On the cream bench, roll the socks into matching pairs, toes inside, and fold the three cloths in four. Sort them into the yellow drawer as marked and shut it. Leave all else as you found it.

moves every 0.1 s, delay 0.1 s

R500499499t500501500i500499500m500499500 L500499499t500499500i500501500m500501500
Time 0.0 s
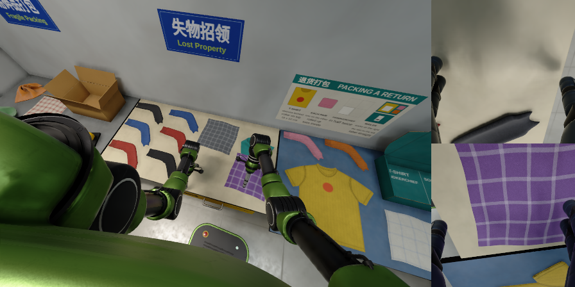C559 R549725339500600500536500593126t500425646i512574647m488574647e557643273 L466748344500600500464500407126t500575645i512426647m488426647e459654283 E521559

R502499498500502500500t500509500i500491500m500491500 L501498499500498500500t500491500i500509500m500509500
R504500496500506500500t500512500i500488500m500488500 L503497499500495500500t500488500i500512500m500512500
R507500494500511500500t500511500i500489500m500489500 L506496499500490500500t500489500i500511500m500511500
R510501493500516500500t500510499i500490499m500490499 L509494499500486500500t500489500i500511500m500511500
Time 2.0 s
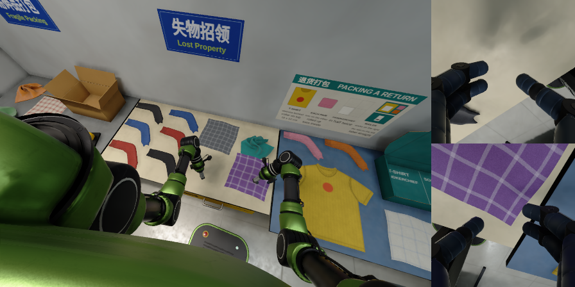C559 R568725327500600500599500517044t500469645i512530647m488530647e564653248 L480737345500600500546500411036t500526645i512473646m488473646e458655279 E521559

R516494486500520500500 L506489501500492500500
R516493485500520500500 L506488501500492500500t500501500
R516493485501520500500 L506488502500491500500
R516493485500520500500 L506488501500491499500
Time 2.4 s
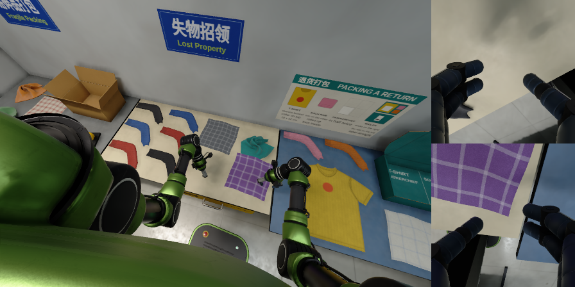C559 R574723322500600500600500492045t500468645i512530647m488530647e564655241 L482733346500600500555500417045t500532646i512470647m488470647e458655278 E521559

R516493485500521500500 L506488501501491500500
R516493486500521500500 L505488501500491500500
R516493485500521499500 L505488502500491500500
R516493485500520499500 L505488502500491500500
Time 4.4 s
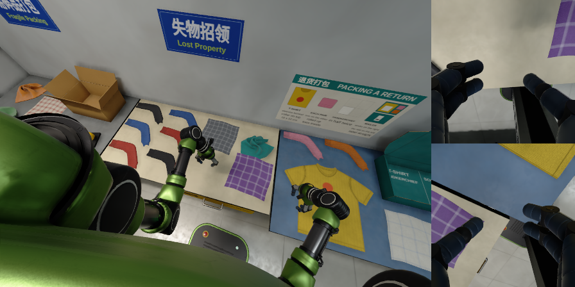C559 R601712298500600500526500404045t500468645i512530647m488530647e551655216 L492713350500600500590500456045t500532646i512470647m488470647e458656273 E521559

hold
hold
hold
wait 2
R500499498 L499499498501499500500
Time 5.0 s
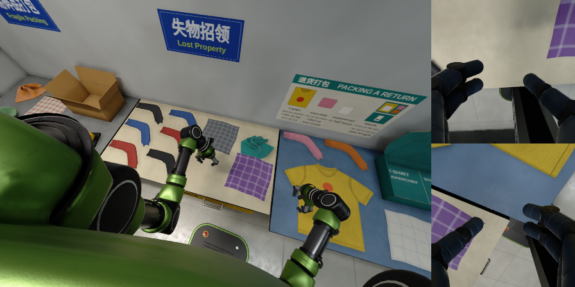C559 R602712298500600500524500403045t500468645i512530647m488530647e550655215 L492712350500600500590500457045t500532646i512470647m488470647e458656273 E521559

hold
hold
hold
hold
B500504500
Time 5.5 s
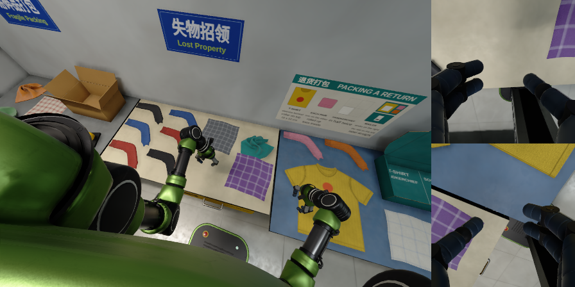C559 R602712298500600500524500403045t500468645i512530647m488530647e550655215 L492712350500600500591501458045t500532646i512470647m488470647e458656273 E521559

B501509501
B502515501
B502522502
B502528503
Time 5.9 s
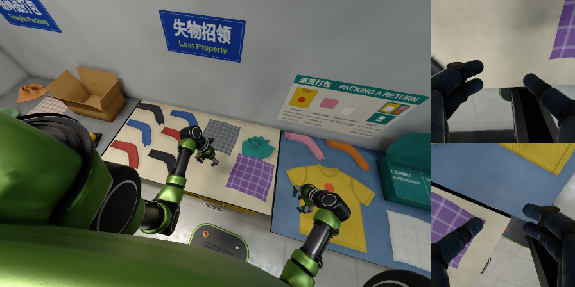C558 R601712298500600500524500403045t500468645i512530647m488530647e549655216 L491712350499600501591501458045t500532646i512470647m488470647e456656274 E521559

B503533503
B503539503
L499500499 B504544504
B504548504
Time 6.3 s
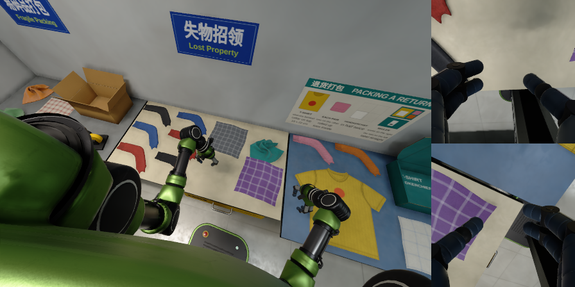C559 R602712298500600500524500403045t500468645i512530647m488530647e549655215 L492712350499600501591501458045t500532646i512470647m488470647e457656273 E521559

B504552504
B505557505
B505560506
B505563506
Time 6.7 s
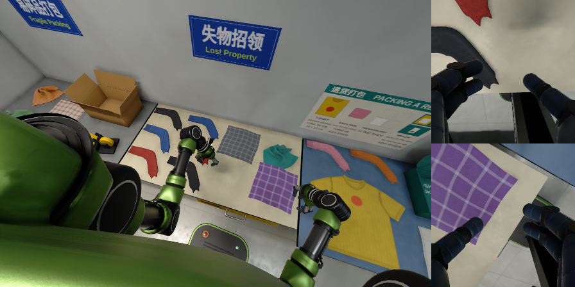C558 R602712298500600500524500403045t500468645i512530647m488530647e549655215 L491712350499600501591501458045t500532646i512470647m488470647e457656273 E521559

B505566505
B506568505
B506569506
B506569506
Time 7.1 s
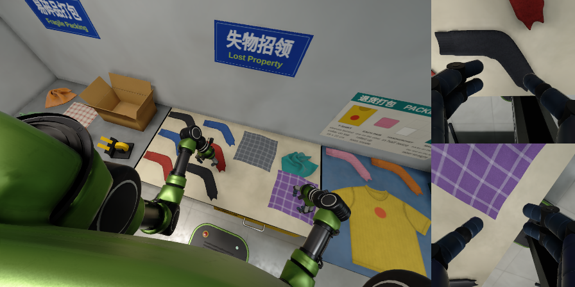C559 R602712298500600500524500403045t500468645i512530647m488530647e550655215 L492712350500600501591501458045t500532646i512470647m488470647e457656273 E521559

B506569506
B506569506
B505569506
B505567506
